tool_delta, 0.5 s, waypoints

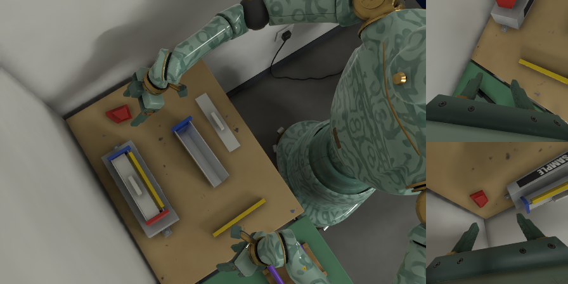R -233 1209 375, -57 78 -27, 28 -12 -95, 83. L 32 1238 -26, -56 82 -12, 56 48 68, 61. Base. Camera 2206, -1 97 22, 100 1 0

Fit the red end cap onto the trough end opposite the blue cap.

R480461497504488484500 L501500501 B500500500
